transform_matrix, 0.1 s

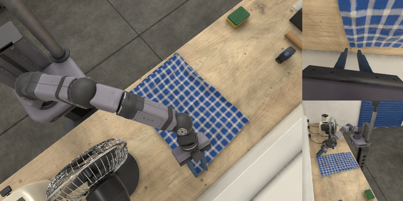R 690 297 44, 64 -8 -76, 13 99 1, 36. Camera 536 183 926, -20 16 -97, 63 78 0
matrix: -0.754 0.132 0.643 0.690 0.105 0.991 -0.080 0.297 -0.648 0.008 -0.761 0.044; gripper: 0.036

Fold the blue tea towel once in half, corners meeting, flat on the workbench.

matrix: -0.756 0.132 0.642 0.690 0.106 0.991 -0.080 0.299 -0.647 0.008 -0.763 0.056
